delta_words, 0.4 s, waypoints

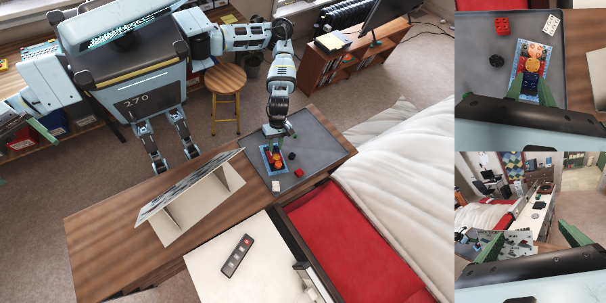R -429 407 207, 75 34 -56, -59 -2 -81, 110. L 221 817 472, 8 92 -37, -98 0 -21, 30. Base. Camera 896, 1 87 48, 100 -1 0

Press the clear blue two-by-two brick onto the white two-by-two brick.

R up 1 tipaway 0 L down 2 tipaway 1 tipleft 1 open 18 B500500500
